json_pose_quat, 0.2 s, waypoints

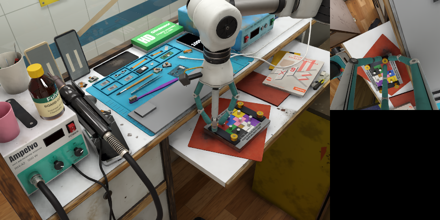R 611 7 755, 0 0 -100, 60 -80 0, 23, tips 0 -18 199, 15 9 199, -15 9 199. Base. Camera 235 498 1339, 57 -49 -65, -70 -71 -8
{"arm": {"position": [0.611, 0.007, 0.755], "rotation": [0.001, 0.949, 0.316, 0.001], "gripper": 0.023, "thumb": [0.000, -0.018, 0.199], "index": [0.015, 0.009, 0.199], "middle": [-0.015, 0.009, 0.199]}, "base": [0.000, 0.000, 0.000]}

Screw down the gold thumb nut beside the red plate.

{"arm": {"position": [0.611, 0.008, 0.755], "rotation": [0.000, 0.797, 0.604, 0.001], "thumb": [0.000, -0.017, 0.199], "index": [0.016, 0.009, 0.199]}}
